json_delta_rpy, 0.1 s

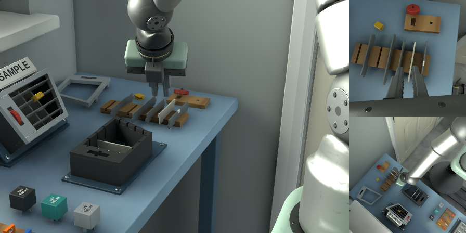R 455 -354 80, 13 -51 -85, -97 -26 1, 13. Base. Camera 40 609 487, 34 -85 -41, -93 -38 2

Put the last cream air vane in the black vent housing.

{"arm": {"position": {"x": -0.1, "y": -8.3, "z": -0.6}, "rotation": {"roll": -0.1, "pitch": -0.1, "yaw": -3.8}}}
